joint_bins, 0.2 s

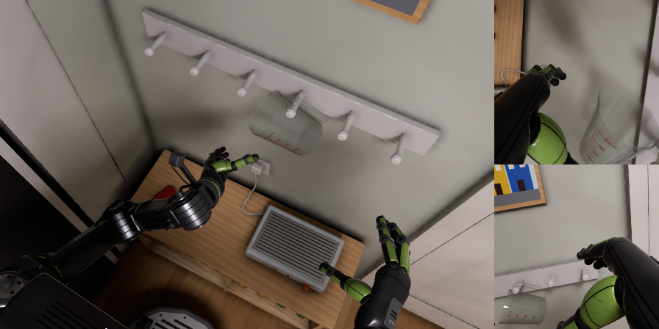R joints 64 92 -5 124 -90 64 -102, 378 -311 855, 61 60 -51, 79 -44 43, 96, tips 15 -12 123, 21 106 124, 4 106 125, -13 107 122, -28 104 102. L joints 56 -5 -44 109 -7 -110 173, 556 -25 633, 90 -44 -7, -24 -61 76, 96, tips 15 36 107, 21 -130 107, 4 -130 108, -13 -131 104, -30 -124 85. Torso joints 404. Camera 124 -223 1526, 41 17 -90, 45 -89 3

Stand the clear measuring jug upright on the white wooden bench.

129 131 125 129 129 125 128 255 128 128 128 128 128 128 128 128 128 128 128 128 128 128 128 113 116 133 122 107 141 127 255 128 128 128 128 128 128 128 128 128 128 128 128 128 128 128 129
